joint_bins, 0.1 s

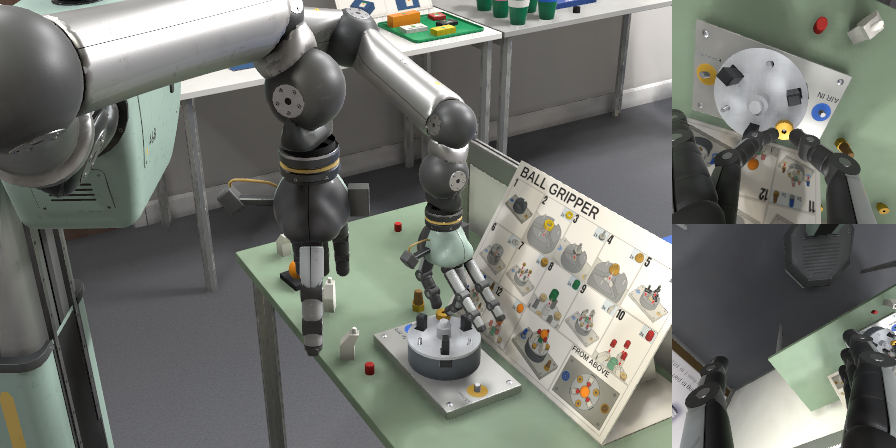R joints 151 62 -130 138 -82 29 69, 361 -302 396, 0 0 -100, 0 100 0, 126, tips 0 -75 145, 23 74 147, 0 74 147, -23 74 147. L joints 76 31 -97 89 -73 -11 100, 524 151 95, 0 -4 -100, -68 74 -3, 11, tips 0 15 145, 23 -103 129, 0 -13 146, -23 -102 130. Torso joints 809. Base. Camera 440 -1092 897, -6 88 -46, 100 5 -4

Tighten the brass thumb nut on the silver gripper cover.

128 128 128 128 128 128 128 255 128 128 128 128 128 128 128 128 128 128 128 128 124 128 131 126 128 127 146 23 128 128 128 128 128 128 128 128 128 128 128 128 128 128 128 128
